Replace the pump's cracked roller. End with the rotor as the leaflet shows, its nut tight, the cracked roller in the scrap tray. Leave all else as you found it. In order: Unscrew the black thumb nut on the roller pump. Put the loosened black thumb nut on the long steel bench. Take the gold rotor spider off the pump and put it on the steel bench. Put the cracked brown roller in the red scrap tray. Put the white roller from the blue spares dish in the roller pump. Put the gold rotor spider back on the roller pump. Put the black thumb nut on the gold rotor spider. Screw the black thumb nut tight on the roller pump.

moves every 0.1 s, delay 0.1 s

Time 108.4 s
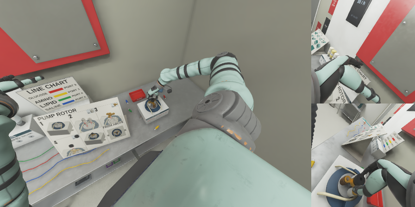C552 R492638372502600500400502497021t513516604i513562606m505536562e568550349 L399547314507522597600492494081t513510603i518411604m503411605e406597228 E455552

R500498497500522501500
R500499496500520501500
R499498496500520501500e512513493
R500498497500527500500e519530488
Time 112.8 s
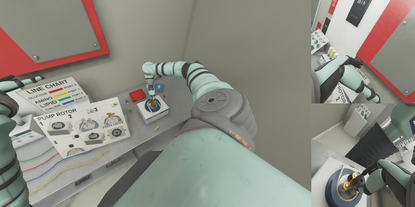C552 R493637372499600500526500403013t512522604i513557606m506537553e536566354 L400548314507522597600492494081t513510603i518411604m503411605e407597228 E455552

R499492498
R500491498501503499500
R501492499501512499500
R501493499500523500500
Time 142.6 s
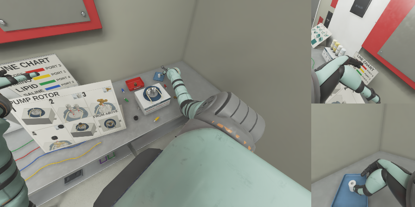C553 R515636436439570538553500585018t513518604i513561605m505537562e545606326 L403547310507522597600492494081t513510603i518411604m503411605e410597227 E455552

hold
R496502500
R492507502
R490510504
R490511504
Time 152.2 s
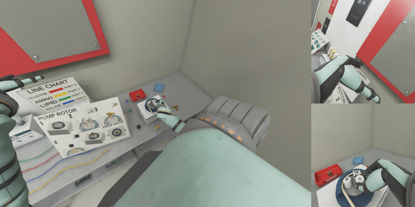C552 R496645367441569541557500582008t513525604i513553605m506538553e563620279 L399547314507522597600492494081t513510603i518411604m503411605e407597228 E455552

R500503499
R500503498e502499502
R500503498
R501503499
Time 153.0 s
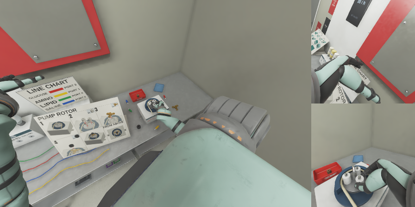C552 R496648367441569541557500582008t513525604i513553605m506538553e563620279 L399547314507521597600492494081t513510603i518411604m503411605e407597229 E455552

hold
Rt499508497i501490497
Rt500503499i501496499
Rt500499500i500501500
Rt500499500
Rt500499500i500502500
Rt500498500i500502500
R500498499t500495500i500505500m500500501
Rt500492500i500508500m500499504
Rm500498506
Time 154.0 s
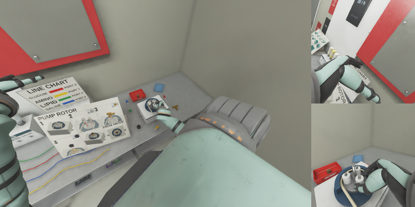C552 R496649367441569541557500582015t514521604i513558605m506538553e563620279 L399547314507522597600492494081t513510603i518411604m503411605e407597228 E455552

Rt499496500m500499506
Rm500500505
Rm500500504
hold
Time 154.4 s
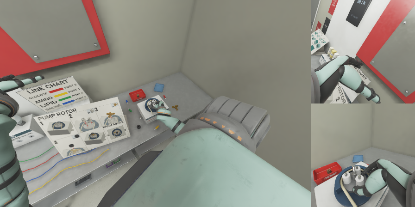C552 R496649367441569541557500582022t513515604i513563605m506537560e563620279 L399547314507522597600492494081t513510603i518411604m503411605e407597229 E455552

hold
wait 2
R501497499
R504491496
R509484493
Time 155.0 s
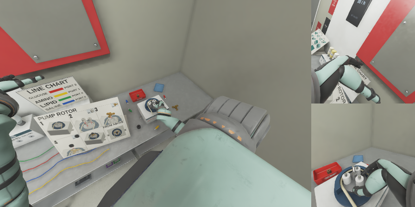C552 R497647366441569541557500582022t513515604i513563605m506536562e564619278 L399548314507522597600492494081t513510603i518411604m503411605e407597228 E455552

R516480494500503500500
R524480496501506500500e509496489
R531485501502511501500e506497488
R537493505501515501500e505497491
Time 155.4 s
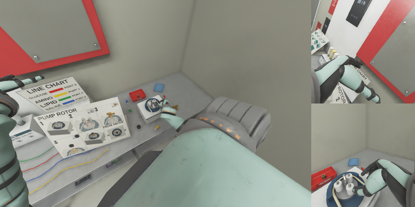C552 R507640366444568547565500576022t513515604i513563605m506536562e568618274 L399547314507521597600492494081t513510603i518411604m503411605e407597229 E455552

R540500508501517501500e507497495
R540506510502517501500e503498495
R539516510502517500500e496501493
R537526509502517500500e492503493
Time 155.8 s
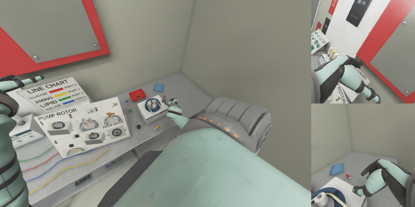C552 R525643371457567561582500558022t513515604i513563605m506536562e569617271 L399547314507522597600492494081t513510603i518411604m503411605e407597228 E455552

R533533507502515500500e491503496
R530536506501513501500e490504500
R525534505501511501500e490504503
R519530504501509500500e491504505
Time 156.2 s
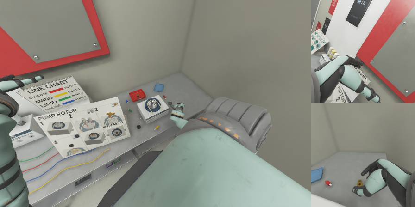C552 R539659375469565570591500541022t513515604i513563605m506536562e566618271 L399547314507522597600492494081t513510603i518411604m503411605e407597229 E455552

R513522502500507500500e492503505
R509515501500505500500
R504507500
R501502499
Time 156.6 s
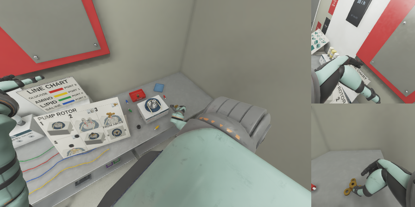C552 R543666376474564572594500534022t513515604i513563605m506536562e563619272 L399548314507522597600492494081t513510603i518411604m503411605e407597228 E455552

hold
hold
hold
R499503504
R498508508
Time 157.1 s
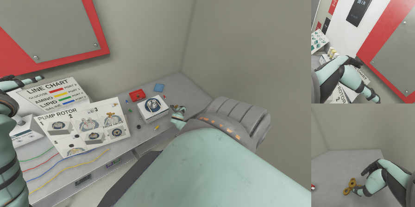C552 R543667376474564572594500534022t513515604i513563605m506536562e562620273 L399548314507522597600492494081t513510603i518411604m503411605e407597229 E455552

R497510511
R496511511
R496509509
R498506506
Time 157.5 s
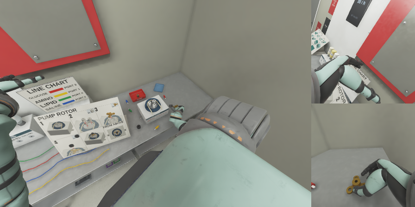C552 R541672381474564572594500534022t513515604i513563605m506536562e559621279 L399548314507522597600492494081t513510603i518411604m503411605e407597228 E455552

R499502503
hold
R500498499
hold
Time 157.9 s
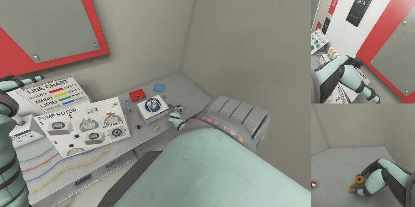C552 R541674382474564572594500534022t513515604i513563605m506536562e559621280 L399548314507522597600492494081t513510603i518411604m503411605e407597228 E455552

hold
R500499500t500503500i500498500
R500499501t500509500i500492500
Rt500507500
Rt500505499i500496499
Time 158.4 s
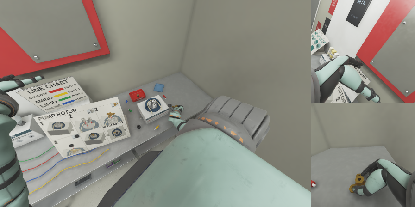C552 R541674383474564572594500534016t513520604i513559605m506536562e559621281 L399548314507522597600492494081t513510603i518411604m503411605e407597228 E455552

Rt501509498i501492498m500500498
Rt501512497i501489497m500500497
hold
Rm500500497
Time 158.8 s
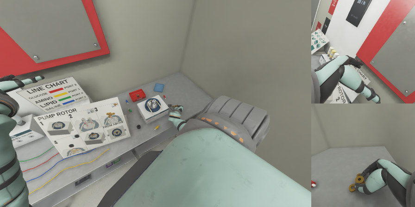C552 R541674383474564572594500534010t513524604i513555605m506537560e559621281 L399548314507522597600492494081t513510603i518411604m503411605e407597228 E455552

Ri502490497m500500497
R500497499t501511497
R500488499m500500497
R499478498e506499495
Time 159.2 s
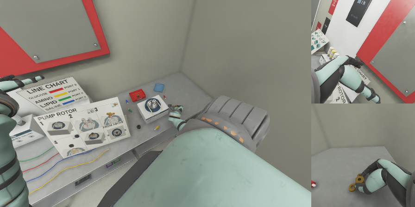C552 R541673383474565572594500534009t513524604i513555604m506537557e559621280 L399548314507522597600492494081t513510603i518411604m503411605e407597228 E455552

R496470498e506499494
R491464497501499500500i501490498m500500498e502499493
R485459496501498499500e497500492
R479455495500498499500e493502494
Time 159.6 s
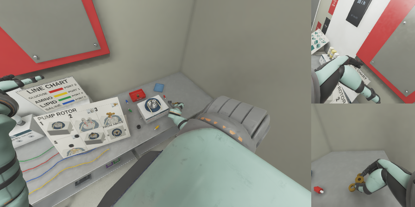C552 R538660382474564572594500535009t513524604i513555605m506537554e560621277 L399547314507522597600492494081t513510603i518411604m503411605e407597228 E455552

R476454494500498500500m500501499e489503496
R474454494501497500500e486503498
R469457493501497500500e481504501
R465462492500497500500e477505503
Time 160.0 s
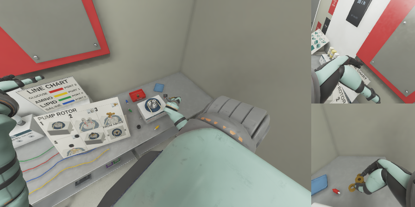C552 R527640379471565571592499538010t513524604i513555605m506538553e554622276 L399548314507521597600492494081t513510603i518411604m503411605e407597228 E455552

R459471491500496500500e474504503
R454481490501495500500e472503502
R453489489501496500500e474502501
R456496489500496501500e481501505
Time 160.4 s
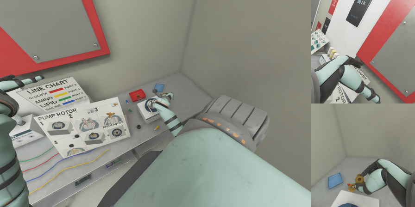C552 R508630375467564569590499544010t513524604i513555605m506538553e542623277 L399548314507522597600492494081t513510603i518411604m503411605e407597228 E455552

R464502491500496501500e492500508
R474506493500497500500e496500506
R486510496500498500500
R495511498
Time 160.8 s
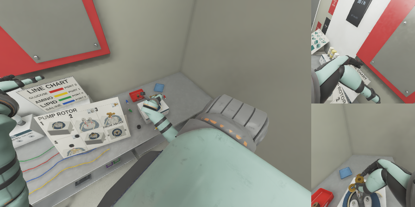C552 R494632372464564568588499548010t513524604i513555605m506538553e539624279 L399548314507521597600492494081t513510603i518411604m503411605e407597228 E455552

R499507498
R501502499
R501500499
hold
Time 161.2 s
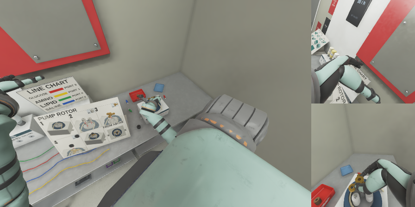C552 R493635371464564567588499548010t513524604i513555605m506538553e539624279 L399548314507521597600492494081t513510603i518411604m503411605e407597228 E455552

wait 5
R501499500
hold
hold
hold
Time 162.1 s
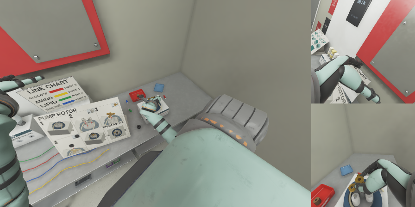C552 R493635371463564567588499548010t513524604i513555605m506538553e539624279 L399548314507522597600492494081t513510603i518411604m503411605e407597228 E455552

R501499499500498500500
R501500499500494500500
R502501499500491500500
R503501499500491500500
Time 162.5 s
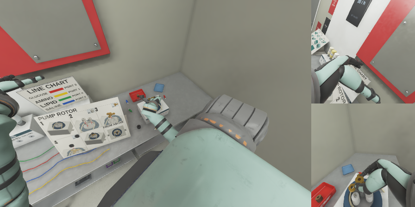C552 R493636371458565564584499555010t513524604i513555605m506538553e544623279 L399548314507521597600492494081t513510603i518411604m503411605e407597228 E455552

R502501499500494501500
R501502499
R500503499500499500500
R500503499
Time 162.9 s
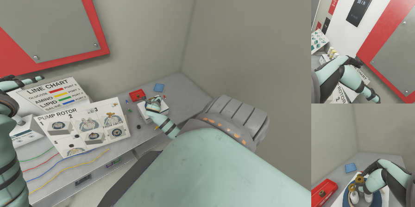C552 R493637371455564562580500559010t513524604i513555605m506538553e547623280 L399548314507522597600492494081t513510603i518411604m503411605e407597228 E455552

R500503499
R500503499e504500502
R501503499
R501504499
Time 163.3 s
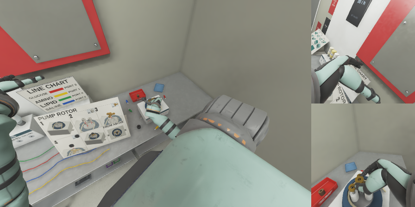C552 R493639371455564562580500560010t513524604i513555605m506538553e548623280 L399548314507522597600492494081t513510603i518411604m503411605e407597228 E455552

R501504499
R500503499
R500503499
R500503499
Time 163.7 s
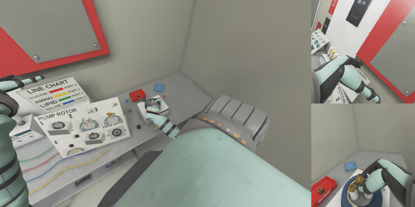C552 R493642371455564562580500560010t513524604i513555605m506538553e548623280 L399548314507522597600492494081t513510603i518411604m503411605e407597228 E455552

R501503499
R501503499
R501502499
hold
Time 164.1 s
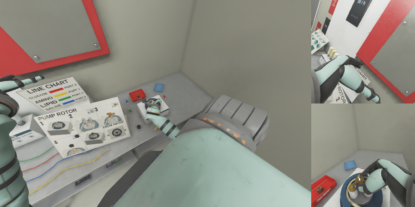C552 R493644371454564562580500560010t513524604i513555605m506538553e548623280 L399547314507521597600492494081t513510603i518411604m503411605e407597229 E455552

R500500499
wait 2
R501499500
hold
R500499499
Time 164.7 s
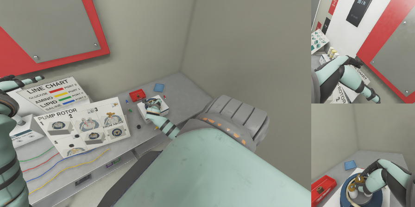C552 R493644371455564562580500560010t514524604i513555605m506538553e549623280 L399548314507521597600492494081t513510603i518411604m503411605e407597229 E455552

hold
R501498500
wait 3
R501499499t500507498i501493498
Rt500502500i500498500
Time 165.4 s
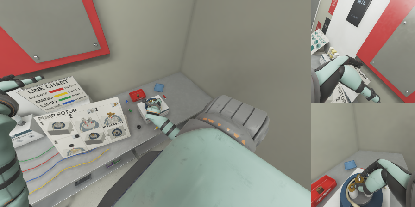C552 R493643372455564562580500560010t514524604i513555605m506538553e549623280 L399548314507521597600492494081t513510603i518411604m503411605e407597229 E455552

R500500499t500499500i500501500
Rt500499500i500502500
Rt500498500i500502500
Rt500498500i500503500
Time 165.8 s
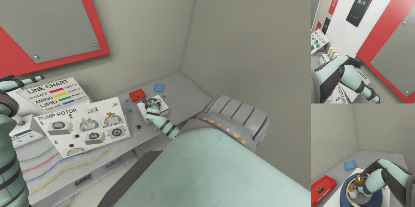C552 R493644371455564562580500560013t514522604i514556605m506538553e548623280 L399548314507521597600492494081t513510603i518411604m503411605e407597229 E455552

Rt500494500i500507500m500500502
Rt499491500i499513500m500499505
Ri499514500m500498506
Ri499514500m500499506
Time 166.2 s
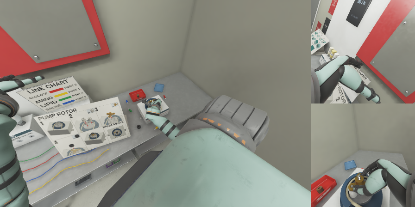C552 R493644371455564562580500560024t513514604i513565605m506536557e548623280 L399548314507521597600492494081t513510603i518411604m503411605e407597229 E455552

Ri500505500m500500505
Ri500498500
hold
Ri500496500
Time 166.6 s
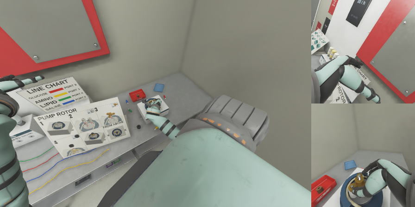C552 R493644371455564561580500560028t513512604i513569605m506536562e548623280 L399548314507522597600492494081t513510603i518411604m503411605e407597228 E455552

hold
R500498499
R501496498
R504490494
R506484489500499499500
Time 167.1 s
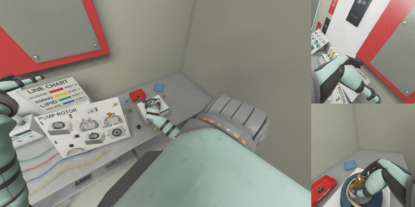C552 R493643371455564562580500560027t513512604i513567605m506536562e549623279 L399548314507522597600492494081t513510603i518411604m503411605e407597228 E455552

R503480484499494496500
R498479480498487492500e521496504
R489484479497480486500e527495517
R482490480496475482500e517496518
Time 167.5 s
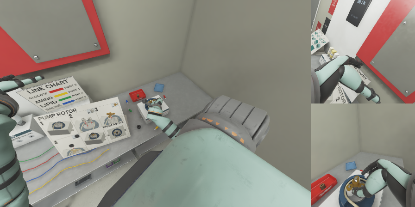C552 R494635364453570554571494570027t513512604i513566605m506536562e556622281 L399547314507521597600492494081t513510603i518411604m503411605e407597229 E455552

R479493481495473481500e510497516
R477495480494472481500e507497520
R477501479494472481500e505496523
R477510478494471480500e503496524
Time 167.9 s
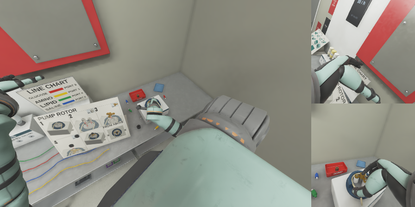C552 R484634354459586530534484593027t513512604i513566605m506536562e559620288 L399547314507522597600492494081t513510603i518411604m503411605e407597228 E455552

R477520479494471480500e501495526
R477529479494472481500e498495527
R478535480495474482500e495495525
R480538482495476484500e492496523
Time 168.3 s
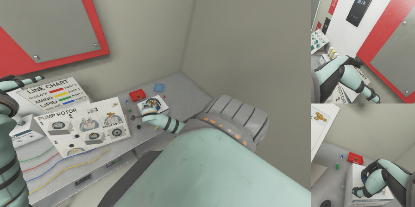C552 R475645344479597510488488599027t513512604i513566605m506536562e558618299 L399548314507522597600492494081t513510603i518411604m503411605e407597228 E455552

R484536485495480487500e490497520
R488531488496485489500e490498515
R491522491497489493500
R494514494498493496500
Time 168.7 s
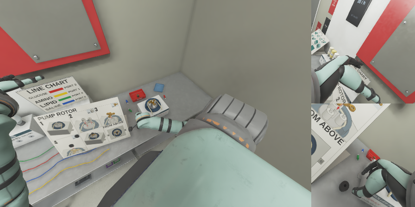C552 R469660337497600501461498592027t513512604i513566605m506536562e554617305 L399547314507522597600492494081t513510603i518411604m503411605e407597228 E455552

R498506496499496498500
R500501498
hold
hold
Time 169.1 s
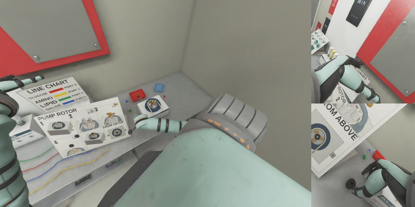C552 R468663336500600499456500590027t513512604i513566605m506536562e553617306 L399547314507521597600492494081t513510603i518411604m503411605e407597228 E455552

hold
R500506499
R500513499
R500516498
R500517498501500500500
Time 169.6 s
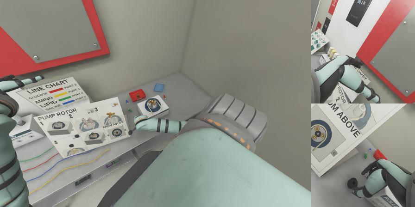C552 R468668336500600499456500590027t513512604i513566605m506536562e552617306 L399548314507522597600492494081t513510603i518411604m503411605e407597228 E455552

R500514499
R500510499
R500505498
R500501499
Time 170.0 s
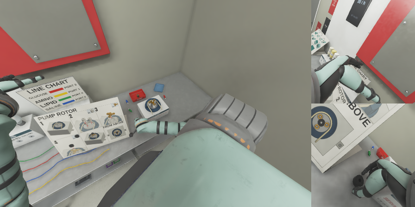C552 R467674336500600500456500590027t513512604i513566605m506536562e551618306 L399547314507522597600492494081t513510603i518411604m503411605e407597228 E455552

R500499499
Re499499504
hold
hold
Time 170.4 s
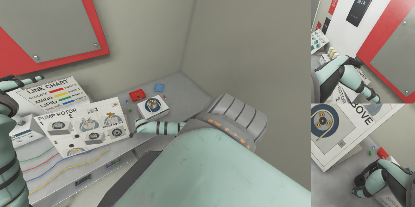C552 R467674336500600500456500590027t513512604i513566605m506536562e551617306 L399547314507522597600492494081t513510603i518411604m503411605e407597229 E455552

hold
Rt500505500i500495500
Rt500511500i500489500
Rt500511500i500489500
Rt500501500i500499500
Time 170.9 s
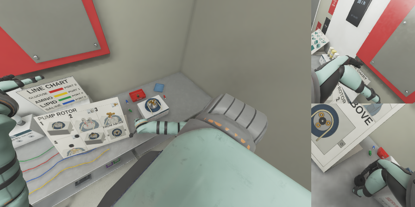C552 R467674336500600500456500590017t513518604i513560605m506536562e551617306 L399547314507521597600492494081t513510603i518411604m503411605e407597228 E455552

Rt501505499i501496499m500500499
Rt501510498i501491498m500500497
Rt501514497i501487497
Rt501512497i501488497m500500497
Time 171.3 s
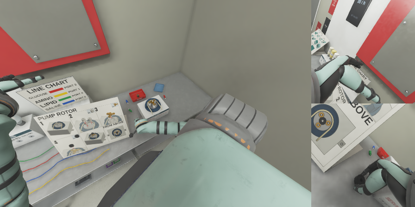C552 R467674336500600500456500590013t513521604i513557605m506537560e551617306 L399547314507522597600492494081t513510603i518411604m503411605e407597228 E455552

R500494499t501513497i502487497m500500497
R501485499
R502475501m500500497
R504468504
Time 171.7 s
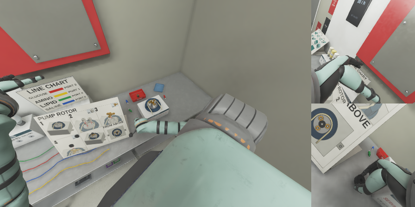C552 R468670336500600500456500590013t513522604i513557605m506537557e552617306 L399547314507522597600492494081t513510603i518411604m503411605e407597228 E455552

R507463509500499499500e506496506
R511459514m500500498e508493511
R513457517e509492512 L501499499
R515457520500499500500
